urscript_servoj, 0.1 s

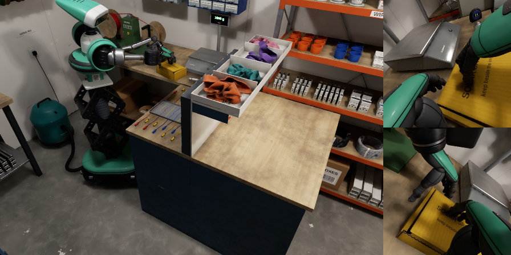R joints 87 22 -97 89 51 -61 64, 550 26 950, 0 -1 -100, 97 26 -1, 94, tips 15 -6 124, 21 100 125, 4 104 124, -13 101 122, -27 97 106. L joints 45 13 -21 68 46 -72 -11, 616 104 920, -12 -22 -97, -87 49 0, 96, tips 15 13 123, 21 -106 124, 4 -106 126, -13 -106 122, -28 -103 103. Torso joints 318. Base. Camera -347 -1875 1982, 41 66 -63, 86 -52 1
servoj([1.5101, 0.3827, -1.6933, 1.5538, 0.8835, -1.0655, 1.1225]) # right
rq_move(6) # right
set_thumb([0.015, -0.006, 0.124]) # right
set_index([0.021, 0.100, 0.125]) # right
set_middle([0.004, 0.104, 0.124]) # right
set_ring([-0.013, 0.101, 0.122]) # right
set_little([-0.027, 0.097, 0.106]) # right
servoj([0.7895, 0.2318, -0.3591, 1.1928, 0.8073, -1.2561, -0.1961]) # left
rq_move(0) # left
set_thumb([0.015, 0.013, 0.123]) # left
set_index([0.021, -0.106, 0.124]) # left
set_middle([0.004, -0.106, 0.126]) # left
set_ring([-0.013, -0.106, 0.122]) # left
set_little([-0.028, -0.103, 0.103]) # left
set_torso([0.318])
set_base([0.000, 0.000, 0.0000])

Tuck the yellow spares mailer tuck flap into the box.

servoj([1.5005, 0.3876, -1.6988, 1.5623, 0.8820, -1.0677, 1.1282]) # right
rq_move(18) # right
set_index([0.022, 0.099, 0.125]) # right
set_middle([0.004, 0.096, 0.125]) # right
set_ring([-0.013, 0.100, 0.122]) # right
set_little([-0.028, 0.100, 0.104]) # right
set_little([-0.028, -0.104, 0.102]) # left
set_base([0.000, 0.000, -0.0001])
